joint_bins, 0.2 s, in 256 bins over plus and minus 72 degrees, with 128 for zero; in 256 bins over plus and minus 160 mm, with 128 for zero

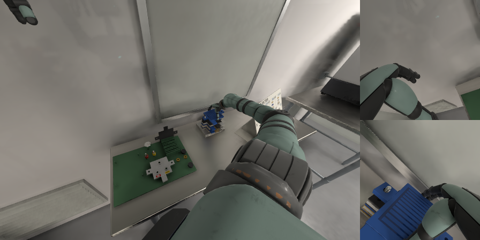R joints -6 77 -4 63 101 -43 2, 352 -715 147, 3 2 -100, 92 -39 2, 81, tips 15 -19 100, 18 92 102, 3 92 105. L joints 140 25 -79 53 142 -119 100, 424 -76 688, 0 0 -100, -100 0 0, 81, tips 13 10 103, 18 -89 104, 3 -90 105. Torso joints 441. Base. Head -46 41. Camera 52 -64 692, 52 -54 -66, -72 -70 0

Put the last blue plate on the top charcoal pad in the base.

128 128 128 128 128 128 128 255 127 128 128 128 128 128 128 128 128 128 128 128 128 128 128 128 255 128 128 128 128 128 128 128 128 128 128 128 128 128 128 128
